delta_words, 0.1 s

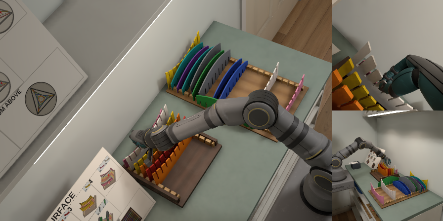R -272 1343 758, -6 99 14, -80 -13 59, 0, tips 12 32 104, 17 43 106, 4 44 105. Base. Camera 1453, -11 83 55, 99 14 0

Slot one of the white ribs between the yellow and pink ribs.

R down 6 away 1 open 1t502511496i499493497m500496498 B500500500
